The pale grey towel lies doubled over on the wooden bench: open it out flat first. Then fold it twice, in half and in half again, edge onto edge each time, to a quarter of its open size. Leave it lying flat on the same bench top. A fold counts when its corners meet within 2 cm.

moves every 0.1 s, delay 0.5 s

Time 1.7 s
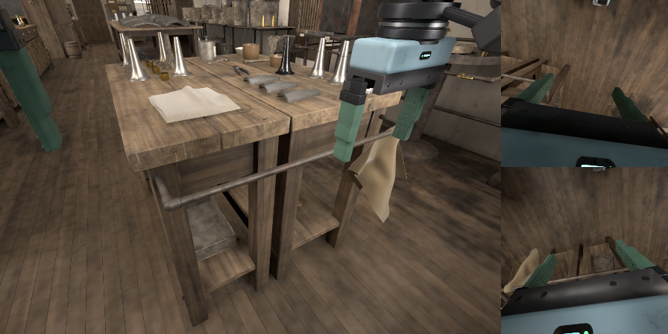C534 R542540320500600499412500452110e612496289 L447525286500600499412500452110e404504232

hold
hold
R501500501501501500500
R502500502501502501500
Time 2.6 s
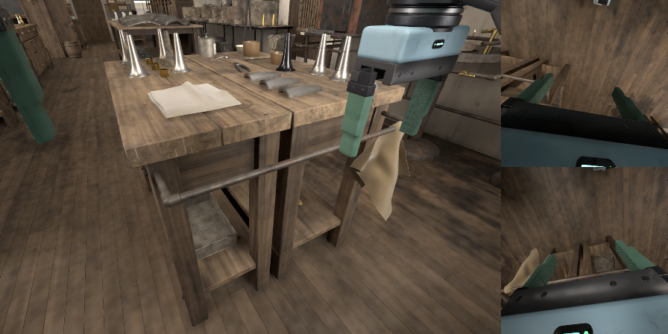C534 R542538319500600500412500452110e612497288 L447523285500600500412500452110e404504231

R508500507504510504500e511505492
R509500507504511505500e512506491
R510500508505512505500e513506491
R510500508505513506500e513507491
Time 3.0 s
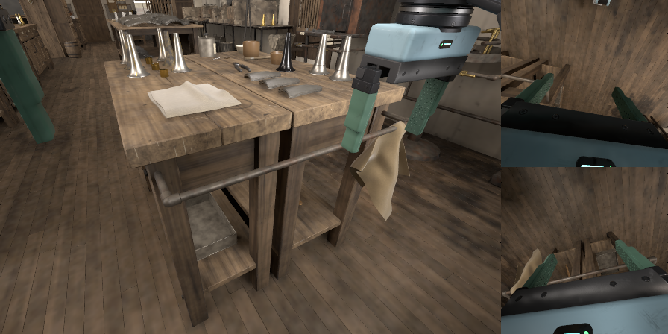C534 R544538321497600503409499459110e615498287 L447523285500600500412500452110e404504231

R510500508505513507500e514509490
R510500509504514508500e514511490
R510501509504515508500e514512490
R509502509505515509500e514514491
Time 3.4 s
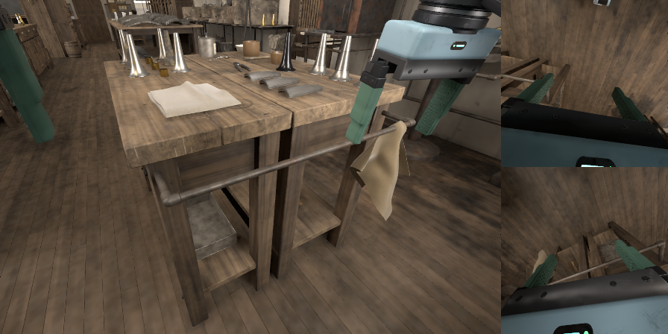C534 R548537323492599510404495473110e619500283 L447523285500600500412500452110e404504231

R508501509505515510500e514515491
R507501509504514511500e513516492
R505502509504514512500e513518493
R503503509503514513500e512519495
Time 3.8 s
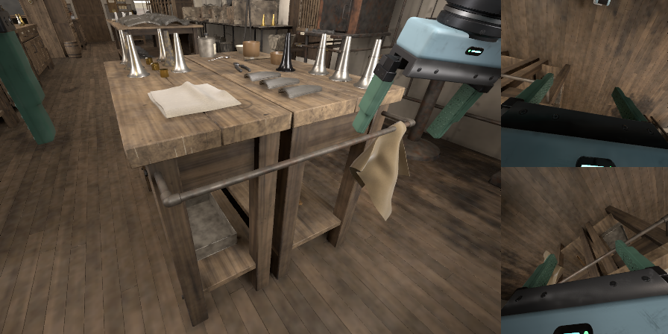C534 R553537327485597519401486493110e626504279 L447523285500600500412500452110e404504231

R500502509503514514500e511520496
R498502509503513514500e509521498
R495501508502512515500e508522499
R492500507502511516500e507523501
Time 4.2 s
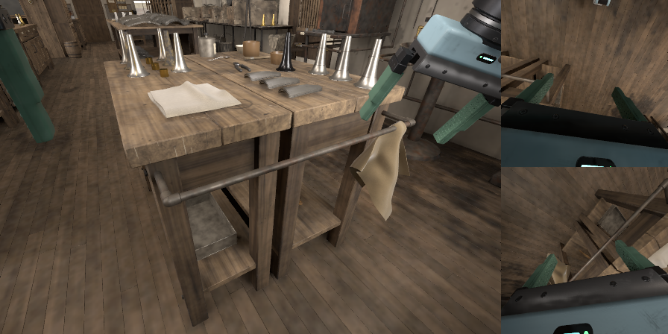C534 R556538331476592530405471513110e632510275 L447523285500600500412500452110e404504231

R489499506502510516500e505522503
R485498505501509516500e503521506
R482497504500508517500e501521508
R479495502500506517500e500521509
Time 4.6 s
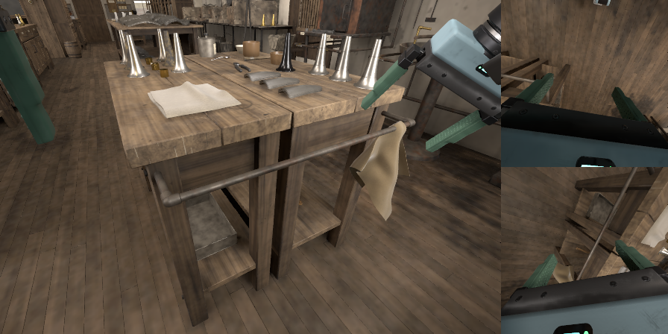C534 R557539335465585540418452531110e637520273 L447523285500600500412500452110e404504231

R477493500500505517500e498518510
R474491498500504517500e496514511
R472489496500502517500e495514513
R470488493499501516500e493511514
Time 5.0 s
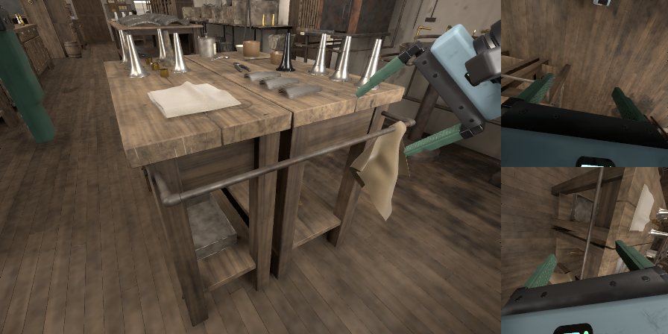C534 R552539338453574549438433541110e639529275 L447523285500600500412500452110e404504231

R469486492499500516500e493508516
R468486494497500517500e489508519
R466484502492501518500e483507525 Le500500499
R464486514486504518500e476504534
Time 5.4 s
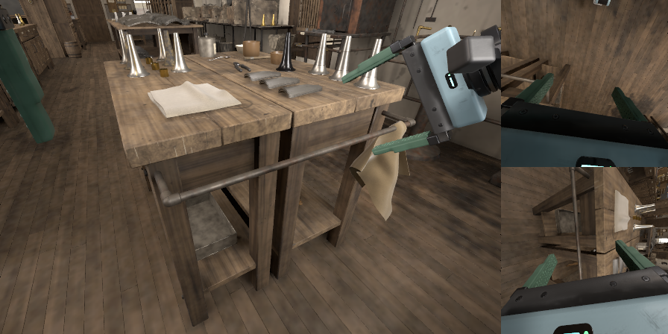C534 R543536339440559553461420545110e638537279 L447523285500600500412500452110e404504231

R460487528479508520500e465501541
R462494536476511517500e464498538
R467501538476512513500e465496532
R467504536478513510500e464494529
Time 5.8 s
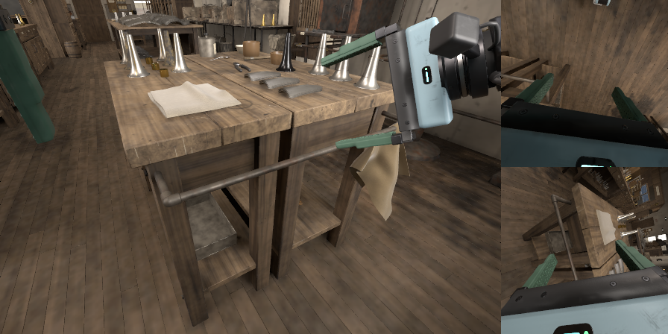C534 R529530336428544553483414548110e634542287 L447523285500600500412500452110e404504232

R466506533479513509500e462493526
R466506530480513508500e461491523
R467506527482513506500e461490520
R468507525485514505500e464489516
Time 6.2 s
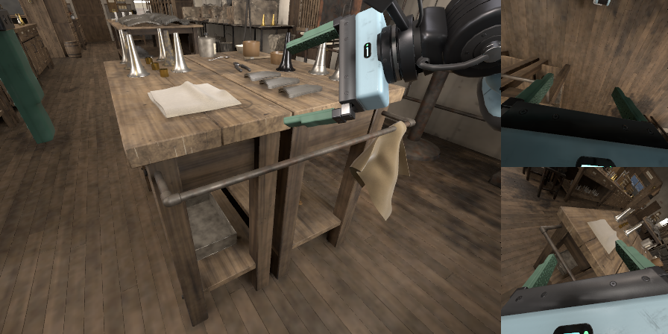C534 R514526346422538550510429570110e621543302 L447523285500600500412500452110e404503231

R469507522486514505500e465489513
R471506519488513504500e467488510
R473505517490513504500e467487508
R475504515491513503500e468487506
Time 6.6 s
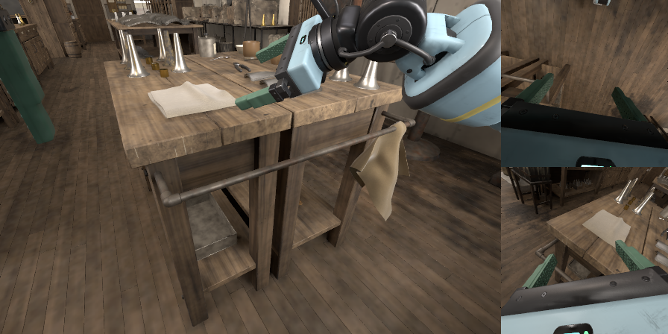C534 R499528361426544551533458584110e605539313 L447523285500600500412500452110e404504231

R478503513493512503500e471488504
R480502512494512503500e473488503
R482500510495511503500e474489501
R484499508497510502500e477491500
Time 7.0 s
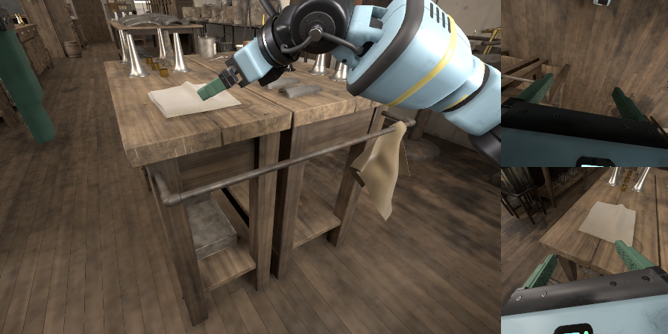C534 R485530371433550555552480583110e589534320 L447523285500600500412500452110e404504231

R487499507498509502500e481491499
R489498506498508502500e485492498
R491497505499507502500e487493498
R492498504499506502500e489494498
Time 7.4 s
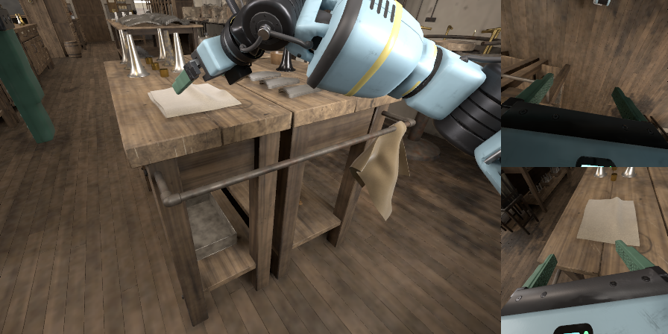C534 R475532377441554560568492573110e576528321 L447523285500600500412500452110e404503231

R494498503499504502500e490495499
R496498502500503501500e492495499
R497499501500502500500
hold
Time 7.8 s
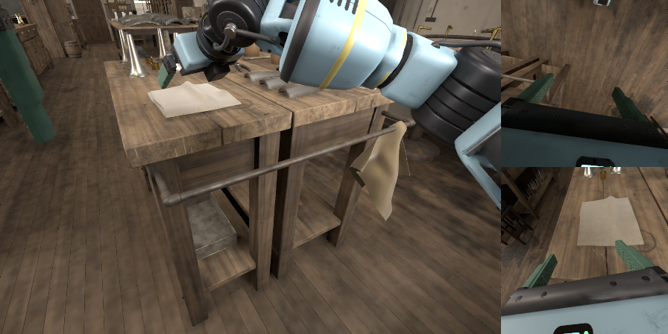C534 R469531380448555565577497564110e567524321 L447523285500600500412500452110e404504231

hold
hold
R498502502501500500460 L499500501502496500460
R496504505501500501460 L498500502505491500460
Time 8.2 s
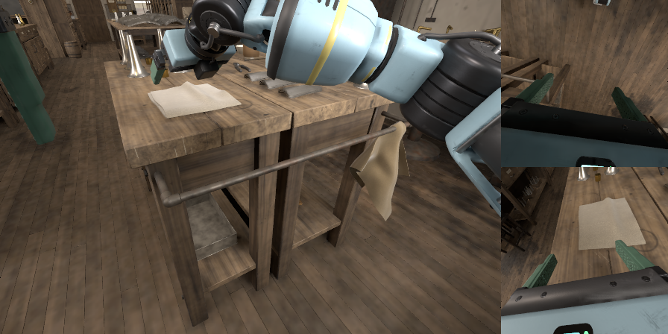C534 R466531381452555568581500558110e562522321 L447523285500600500412500452110e404504231

R493506508500500501460 L496500503509483499460
R491507510501500500460 L494500504513477499461
R490507511501500500460 L493500504515474499500
R490508513501499501460 L494500504516474499500
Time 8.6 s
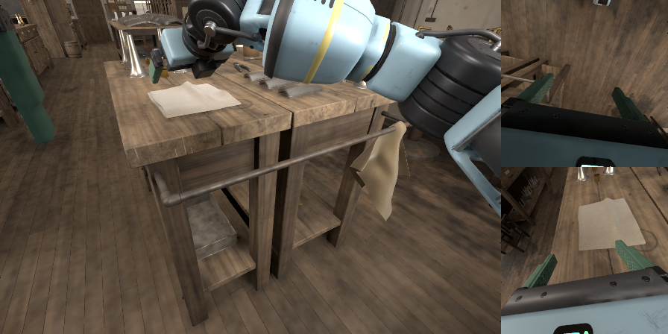C534 R465530382452555569582500557109e562522321 L447523285500600500413500451110e404504231

R490509513501499501460 L494500505516473499500
R490509513501500501471 L494500505515473499500e493502492
R490508512 L494500505515473499500e495503496
R490510512501500501500 L494501506515473497500e495502495
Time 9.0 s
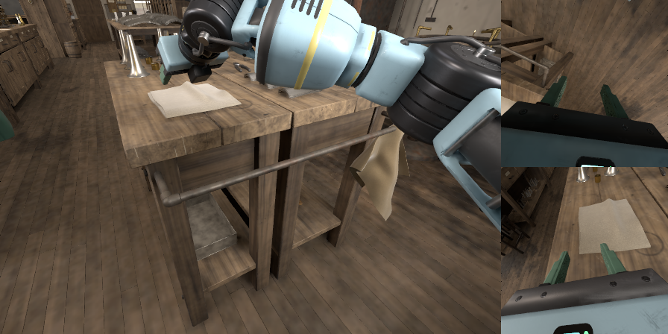C534 R462533385452554569582500557051e559523321 L445523286499599516430510430057e400503227

R491510511 L494502507516473493500e493508498
R492512510 L494503508516473489500e490514499
R493515508501499500500 L495505509517474484500e489513496
R494516507 L496506510518474482500e488517498
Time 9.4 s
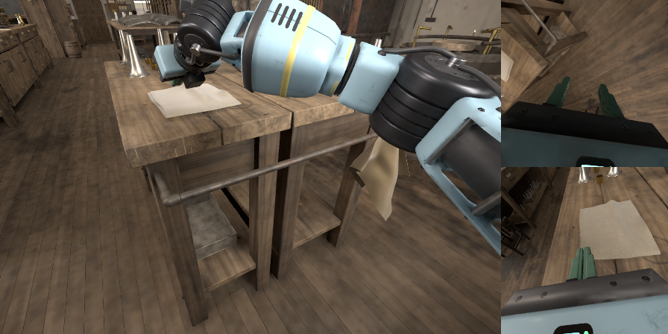C534 R458537391451552570582500558000e553526321 L443523288489593536463530412054e396503221

R494514507501500501500 L496505510518475481500e488521500
R494516507 L496506511518475480500e490519500
R494515507 L495506511517475481500
R495513507501499500500 L496505509516477482500
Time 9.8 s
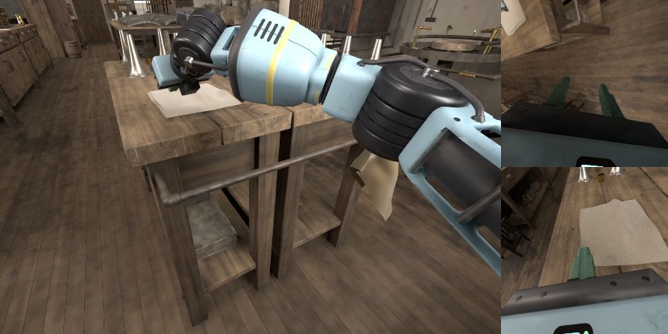C534 R454542396450551570582500558000e548529321 L440524292483584552505553415054e393506220

R495511505 L497504507513483486500
R497507503 L498503505508489491500
R499503501 L499501502504494496500
hold
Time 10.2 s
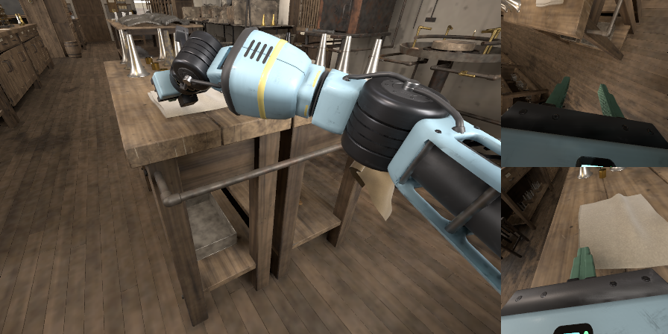C534 R452549399450550570581500558000e545532321 L438527296483573566551564443054e388514220

hold
hold
R500501500
R500503500
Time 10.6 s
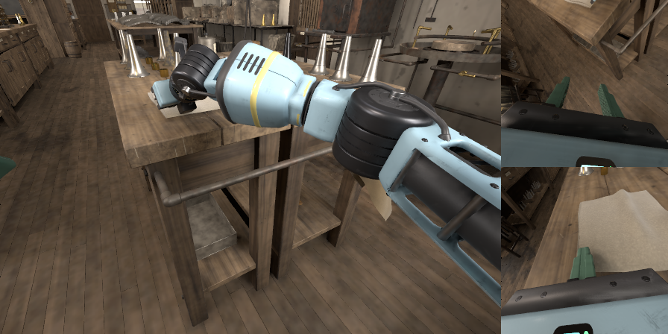C534 R450553401449550570581500559000e542535320 L437528299480565573573560467054e386518220

R500505500
R500505500
R500504500
R500504500
R500505500
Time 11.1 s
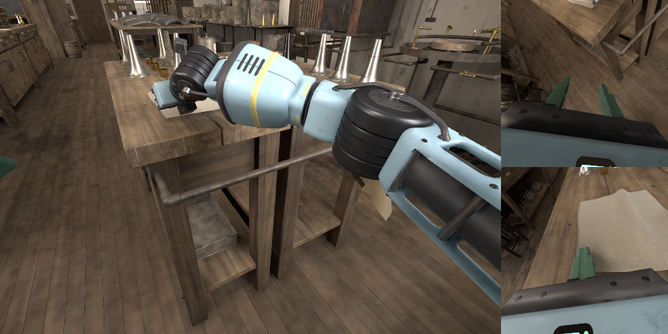C534 R450554401449550570581500559000e542535320 L437528299479564573573560468054e386518220

R500505500
R500505500
R500500500
hold
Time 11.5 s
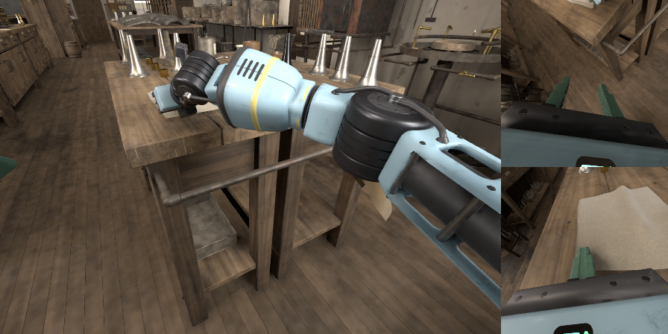C534 R450556401449550570581500559000e542536321 L437528299479565573573560468054e386518220

hold
hold
hold
hold
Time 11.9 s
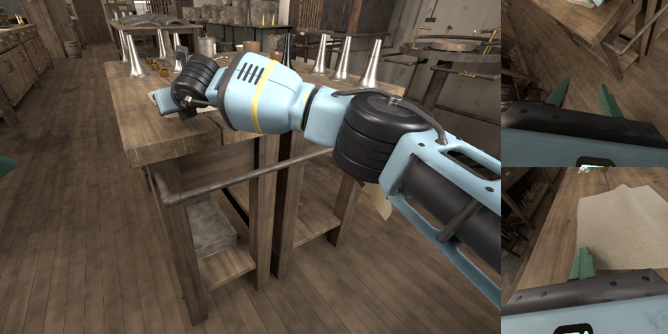C534 R450557401449549571581500559000e542537321 L437528299479564574573560468054e386518220

hold
R498501495
R495501488499499500500
R492501479
R490501471498499499500
R489501466498498499500
R490501464498498499500
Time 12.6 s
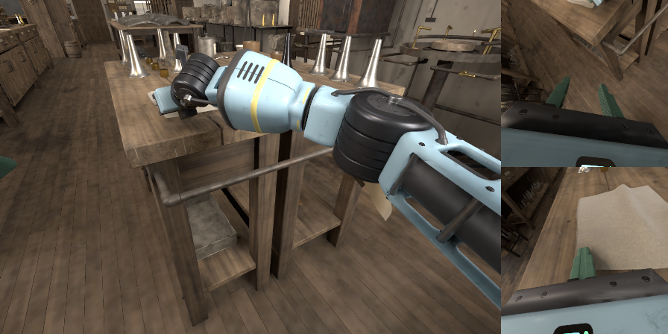C534 R450556401449550570581500559000e542537321 L437528299479565573573560468054e386518220

R496501464498498499500
R504501466498498499500
R514501473
R522501481
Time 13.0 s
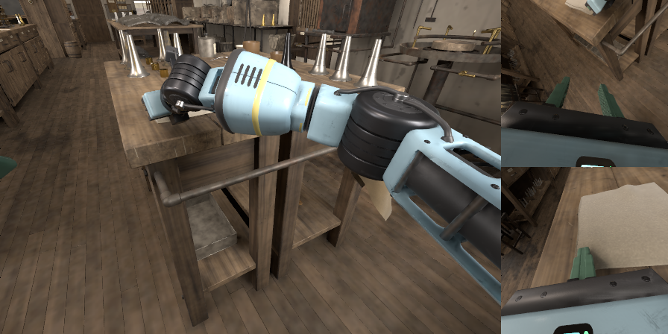C534 R446556391448551569580500560000e544536321 L437528299479565573573560468054e386518220

R529501492
R534501502
R536501509499501500500
R535501512
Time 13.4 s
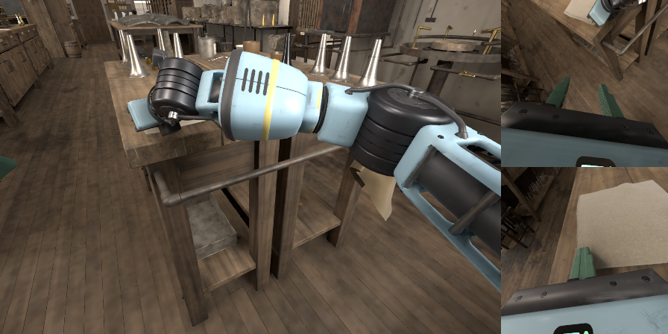C534 R446556376447553567578500562000e548535322 L437528299479564573573560468054e386518220

R533502515500501499500
R533501518500502499500
R533501519499502500500
R533502520499502500500
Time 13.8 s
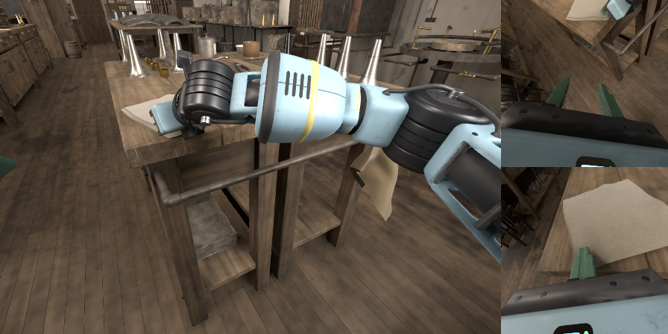C534 R459556374447553567579500562000e561536324 L437528299479564574573560468054e386518220

R533501520
R532501519500502500500
R533502520
R533502520500502499500
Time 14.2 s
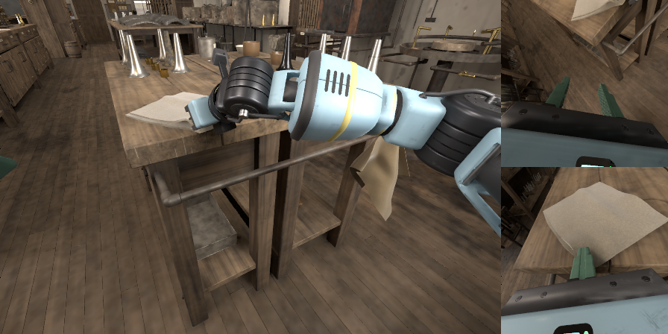C534 R474556380449553568580500560000e574538323 L437528299479564574573560468054e386518220

R533502520
R533502520499502500500
R534501520
R533502520500502499500
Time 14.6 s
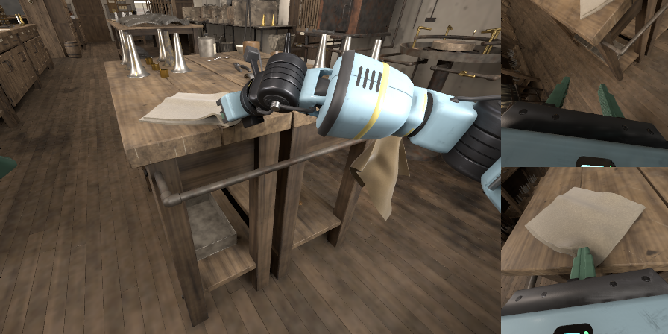C534 R488556388450553569581501558000e584539322 L437528299479564574573560468054e386518220

R532502519500502499500
R530502518500502500500
R523502514
R515502510
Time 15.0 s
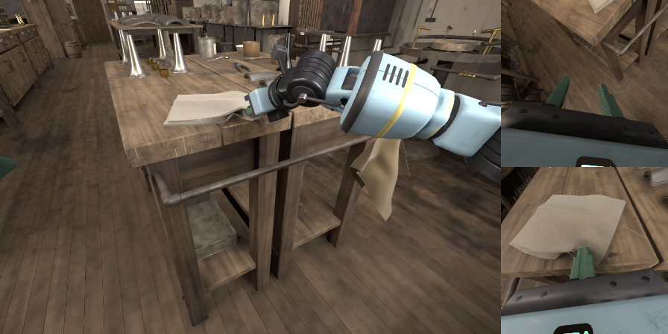C534 R503556396452553570582501557000e593541319 L437528299479564574573560468054e386518220

R507502505
R503502503
hold
hold
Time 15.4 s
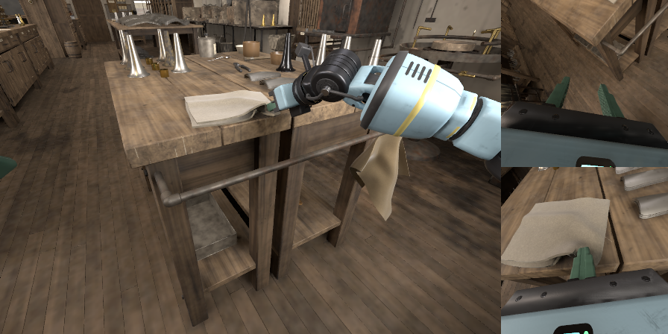C534 R516556403453553571584501555000e599542317 L437528299479564574573560468054e386518220

R500496501 L502501502502497496500
R499489500 L503502505504493490500
R497478499 L506503509507488483500
R495471497500500499540 L508505512510484477500
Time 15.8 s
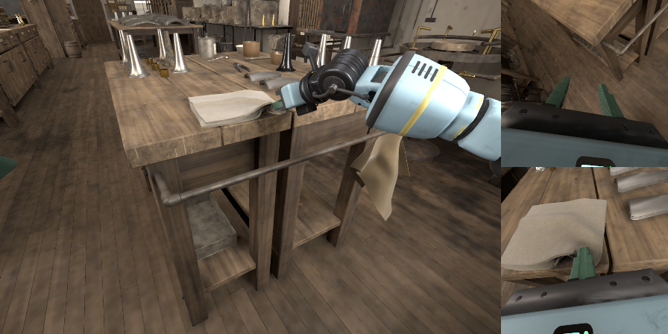C534 R519556405453553571584501555000e601542316 L437528299479564573573560468054e386518220

R491473496500497499540 L511507515512483473500
R487480497500494499540 L512510517512483471500
R483487497499492500534 L514512520512484469500
R481491496499490500500 L516512521512485469500e504522514
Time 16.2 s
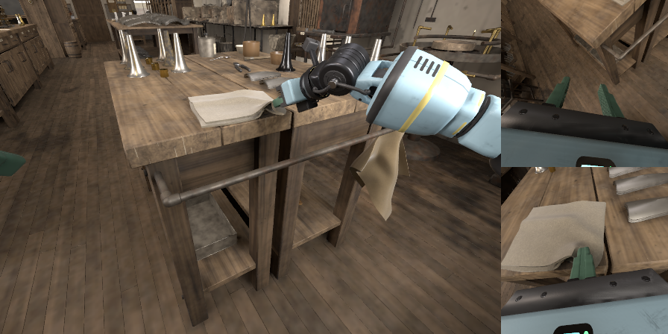C534 R519553405453553571584501555000e600542316 L438529300480564575581553476054e386519221

R479494496500489499500e486494505 L516513521513485469500
R479495496500489499500 L516514521513485469500
R478497497500489499500 L517514521511486469500
R477502498499489499500 L518514522510488468500
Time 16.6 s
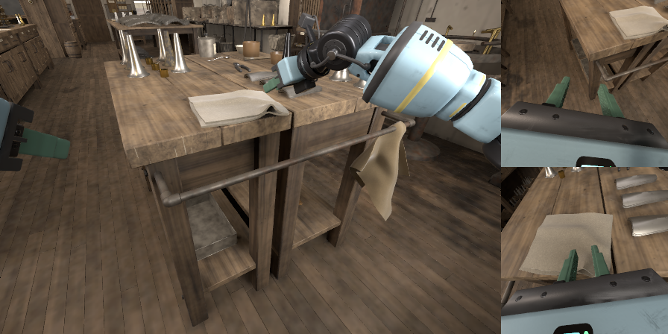C534 R514542403449554568580500560034e597538317 L443532307486558580598516505054e387526226

R476505499500489500500 L518514524509489467500
R474509499500488500500 L519516524509491466500
R474511500500488500500 L519516525509491466500
R474511500500488500500 L519516525508492466500e521540511
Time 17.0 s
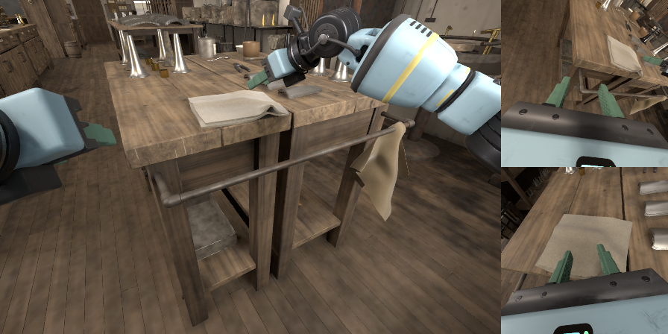C534 R505540402440555558569500572046e591536319 L450539317492548588591467526054e390537233

R475511500500488500500 L519515524507492467500e523539509
R476510500500489500500 L518514522507492469500e525538508
R482507501500492500500 L514511517506494476500e517523505
R488505500500495500500 L509507511504496484500e500496502
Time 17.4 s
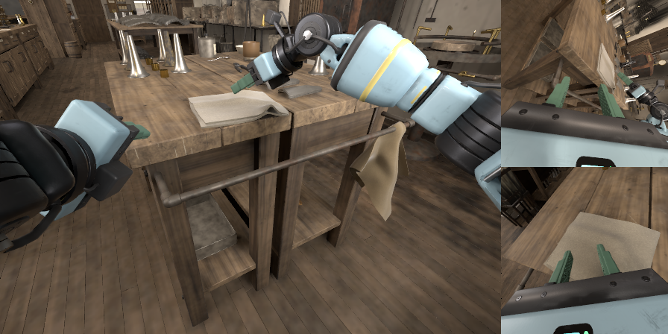C534 R494543401430555546555500583046e582538322 L458545327500538592558425531054e397554240

R495501500500497500500 L504502504502498492500e493486500
L500501501501500498500e495493499
R500500500 L500501500
hold
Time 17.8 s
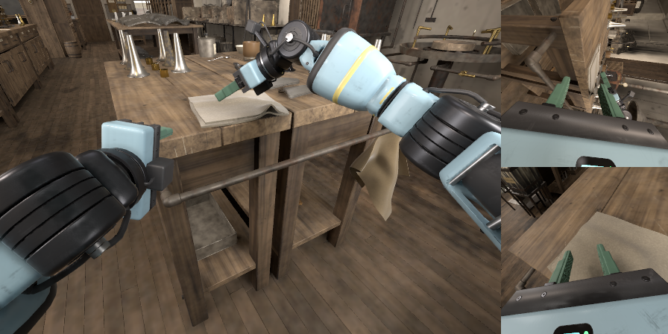C534 R483547401423555533540500592046e570539324 L467551337505528596512404527054e407570244

hold
hold
R498503495
R495506490500499500500
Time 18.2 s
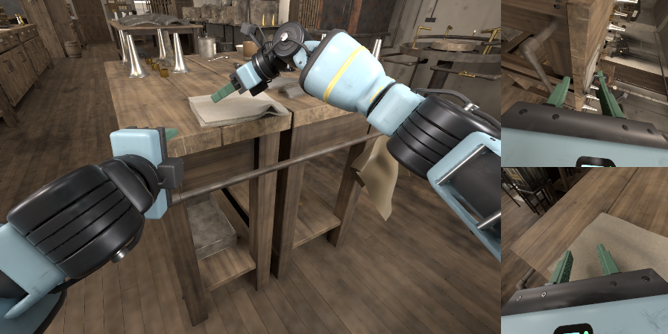C534 R481548401422555530536501593046e566540324 L468552339505524597501403524054e407569245

R493510483501497500500
R491512479501496500500
R492510481500497500500
R493507486500498500500
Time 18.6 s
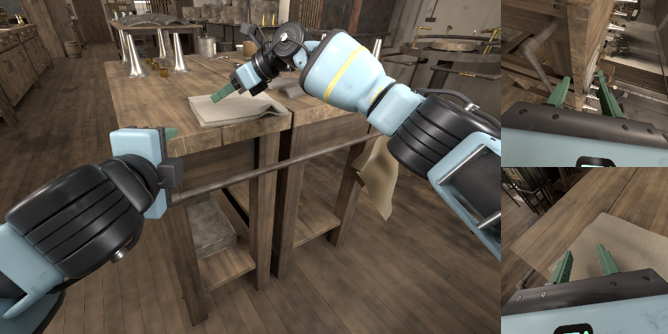C534 R481548401422555530537500593046e566540324 L468552339506524597502403524054e407569245

R496504493
hold
hold
hold
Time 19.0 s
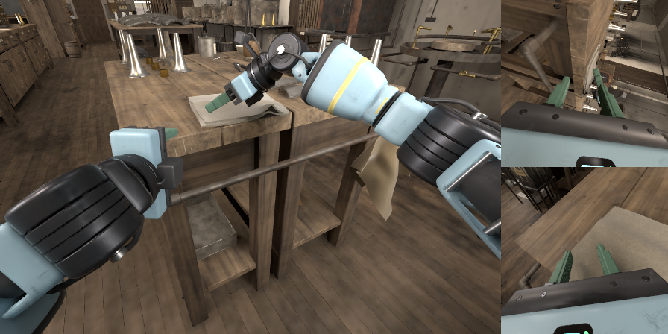C534 R478552393421555528533499594046e571543324 L468552339506524597502403524054e407569245

R500502499
R500504500
R500505501
R500505500
R500505500
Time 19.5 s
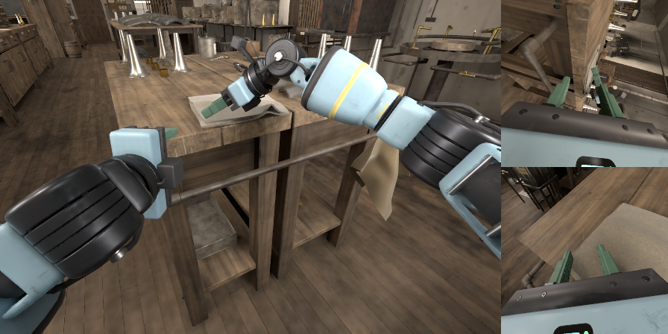C534 R476553391421555527532499595046e572544324 L468552339505524597502403524054e407569245

R500505500
R500506500
R500500500
hold
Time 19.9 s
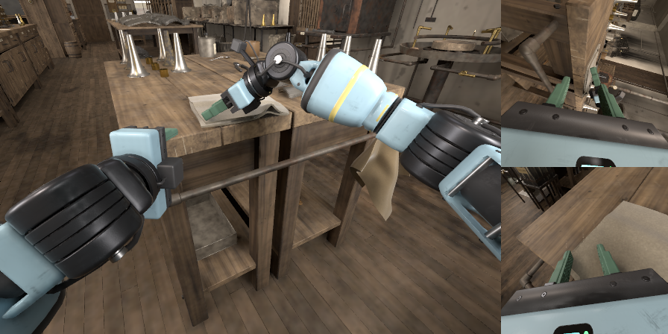C534 R476555391421555527532499595046e572545324 L468552339505524597502403524054e407569245

hold
hold
hold
hold
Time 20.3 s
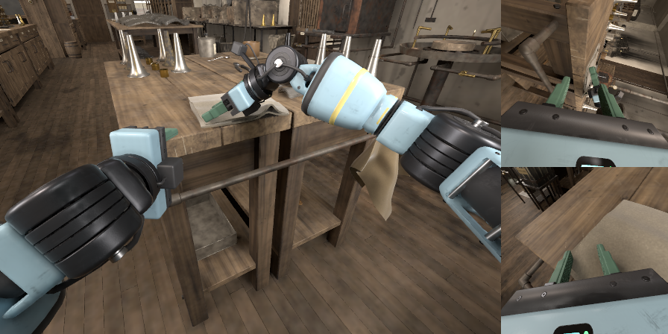C534 R476556391420554527532499595046e573546324 L468552339506524597502403524054e407569245

hold
R500501500499499500490
R500501500499499500490
R500501500500500500490
R500501500500500500490
R500501500500500500490
R499501500500500500490
R500501500500500500490
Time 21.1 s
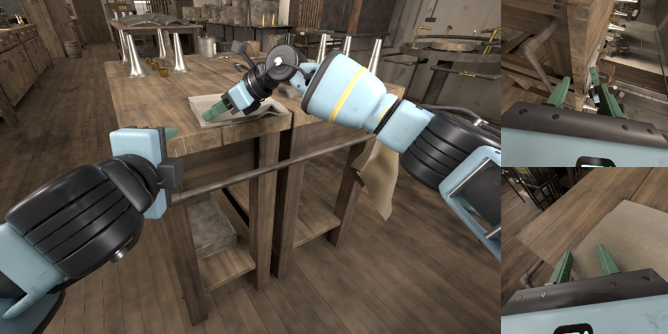C534 R476555391421555526531500595042e572545324 L468552339506524597502403524054e407569245

R500501500500500500492
R500501500500500500492
R499501500499500500495
hold
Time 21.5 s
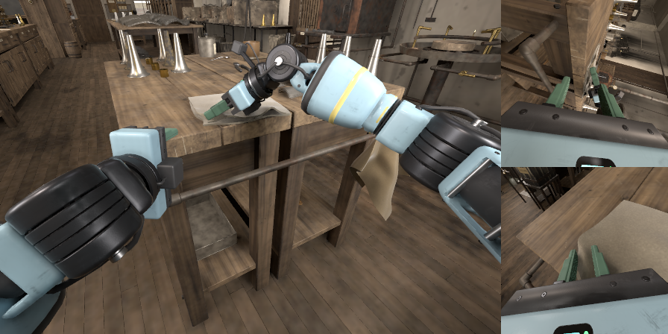C534 R476556391420555526531500595027e572546324 L468552339506524597502403524054e407569245

hold
hold
hold
R501501496
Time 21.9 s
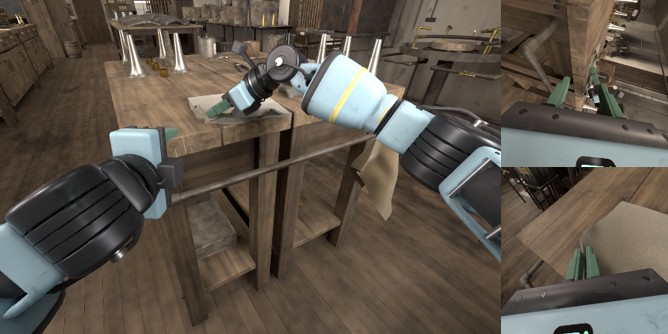C534 R476556391420554527531499595008e573546324 L468552339506524597502403524054e407569245

R504501491
R508501485
R511501480
R512499478
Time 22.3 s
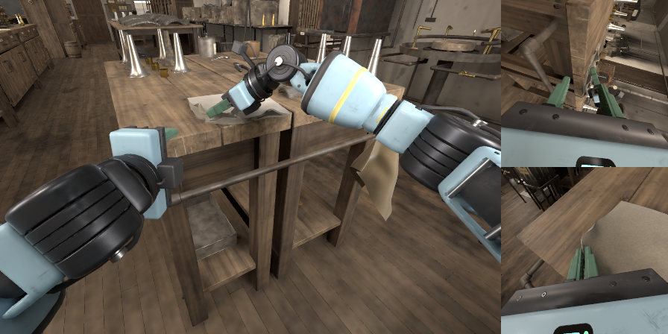C534 R476556391420554526531500595004e572546324 L468552339505524597502403524054e407569245

R511496478
R510487484
R509476492500501500500 L500500501
R510468501500504501500 L502502505e501495502
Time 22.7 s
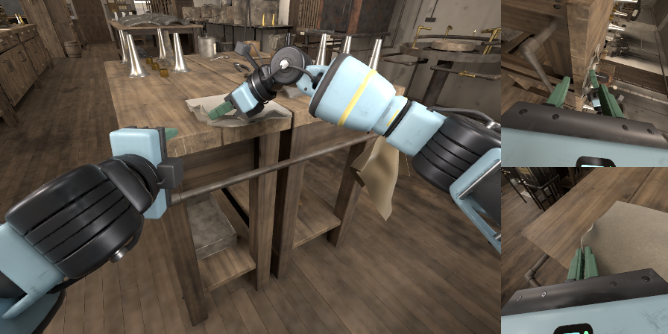C534 R479555386420554527532500595004e577546323 L468552339506524597502403524054e407569245

R513465510500507501500 L505504510e502490505
R518464520501512502500 L508506517e505485508
R521465525502516503500 L509507522e507482510
R525467528502518504500 L510508525e510480511
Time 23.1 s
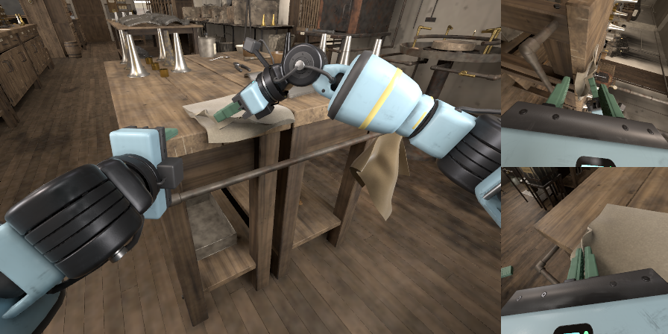C534 R483551379421554527532500595004e586546321 L468552339506524597502403524054e407569245

R526469528502518503500 L511510527e513481512
R526470528503518503500 L512511528e516482513
R525474526503516503500 L511511527e518485513
R520480520502513502500 L508508522e515489509
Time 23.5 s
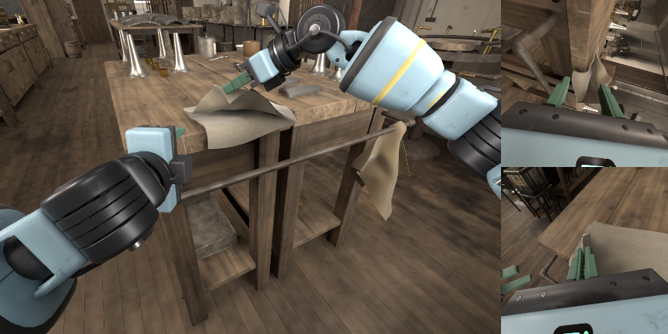C534 R490536384424552538544500590004e587539321 L471554344505524597502403524054e408565247

R513487513501509501500 L505505514e511495506
R505493506 L502502506e506499503
Le502500501
R500500500 L500500500
